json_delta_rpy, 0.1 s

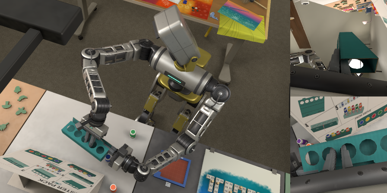R 593 -138 228, 52 2 -85, 0 -100 -2, 13. L 557 -85 212, 0 -100 0, 92 -1 39, 1. Base. Camera 781 193 1240, -45 -23 -86, -57 82 8

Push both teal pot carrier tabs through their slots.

{"right": {"position": {"x": -0.6, "y": -0.4, "z": -1.3}, "grip": 0.07}, "left": {"rotation": {"roll": 0.0, "pitch": 1.7, "yaw": -0.1}, "grip": 0.00}}
